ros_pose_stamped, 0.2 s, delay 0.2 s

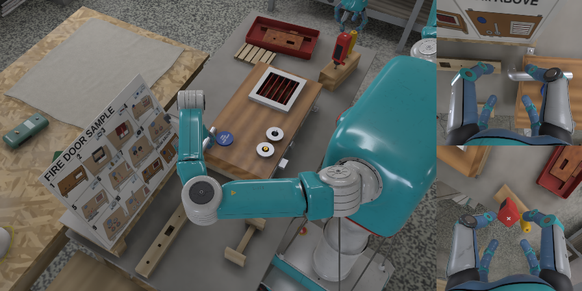R 350 -410 280, 1 -1 -100, -6 -100 1, 62, tips 0 -38 123, 37 0 123, 0 38 123, -38 0 123. L 486 277 165, 0 0 -100, 84 -54 0, 70, tips 0 42 123, 42 0 123, 0 -42 123, -42 0 123. Base. Camera -47 843 1229, 37 -47 -80, -79 -61 -1
right_pose: {position: {x: 0.3496, y: -0.4096, z: 0.2795}, orientation: {x: 1.000, y: -0.030, z: 0.003, w: 0.004}}
right_gripper: {position: 0.0619}
right_thumb: {thumb_x: 0.0000, thumb_y: -0.0375, thumb_z: 0.1234}
right_index: {index_x: 0.0374, index_y: 0.0000, index_z: 0.1231}
right_middle: {middle_x: 0.0000, middle_y: 0.0378, middle_z: 0.1229}
right_ring: {ring_x: -0.0376, ring_y: 0.0000, ring_z: 0.1228}
left_pose: {position: {x: 0.4862, y: 0.2769, z: 0.1654}, orientation: {x: 0.879, y: 0.477, z: -0.003, w: 0.001}}
left_gripper: {position: 0.0704}
left_thumb: {thumb_x: 0.0000, thumb_y: 0.0421, thumb_z: 0.1232}
left_index: {index_x: 0.0419, index_y: 0.0000, index_z: 0.1229}
left_middle: {middle_x: 0.0000, middle_y: -0.0417, middle_z: 0.1229}
left_ring: {ring_x: -0.0418, ring_y: 0.0000, ring_z: 0.1226}
base: {forward: 0.0000, left: 0.0000, turn_left: 0.000}

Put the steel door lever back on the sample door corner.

right_pose: {position: {x: 0.3495, y: -0.4096, z: 0.2795}, orientation: {x: 1.000, y: -0.030, z: 0.003, w: 0.004}}
right_gripper: {position: 0.0621}
right_index: {index_x: 0.0369, index_y: 0.0000, index_z: 0.1231}
right_middle: {middle_x: 0.0000, middle_y: 0.0383, middle_z: 0.1228}
right_ring: {ring_x: -0.0379, ring_y: 0.0000, ring_z: 0.1228}
left_pose: {position: {x: 0.4834, y: 0.2785, z: 0.1445}, orientation: {x: 0.879, y: 0.477, z: -0.003, w: 0.001}}
left_gripper: {position: 0.0492}
left_thumb: {thumb_x: 0.0000, thumb_y: 0.0320, thumb_z: 0.1235}
left_index: {index_x: 0.0316, index_y: 0.0000, index_z: 0.1233}
left_middle: {middle_x: 0.0000, middle_y: -0.0315, middle_z: 0.1232}
left_ring: {ring_x: -0.0326, ring_y: 0.0000, ring_z: 0.1230}
base: {forward: 0.0001, left: 0.0000, turn_left: 0.000}
